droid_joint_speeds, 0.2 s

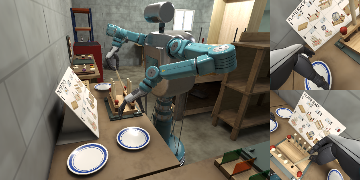R joints 114 16 -92 111 83 -78 95, 408 40 250, -28 14 -95, 96 12 -26, 2, tips 15 39 124, 24 54 125, 6 57 125. L joints 34 95 -48 134 44 -48 61, 401 369 105, 0 0 -100, -100 0 0, 96, tips 15 12 123, 21 -106 124, 4 -106 125. Torso joints 286. Base. Camera 605 1008 516, -30 -87 -39, -95 32 1

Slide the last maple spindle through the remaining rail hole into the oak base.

[-0.05, -0.02, -0.04, 0.03, -0.08, 0.03, 0.08, 1.00, -0.005, 0.003, 0.000, 0.000, 0.000, 0.000, -0.001, -0.005, -0.004, 0.00, 0.01, -0.01, 0.00, 0.00, 0.02, 0.00, 0.00, 0.000, 0.000, 0.000, 0.000, 0.000, 0.000, 0.000, 0.000, 0.000, 0.000, 0.000, 0.000, 0.00]
